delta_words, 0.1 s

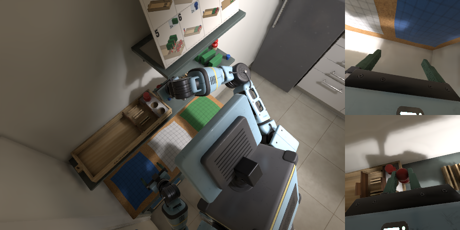R -92 774 527, -50 71 50, 71 0 70, 29. L -169 1122 196, -58 57 58, -70 1 -71, 110. Base. Camera 1978, -4 90 44, 100 4 0

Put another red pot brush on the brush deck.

R left 28 near 29 tipaway 0 close 5 L right 0 tipaway 0 B500500500
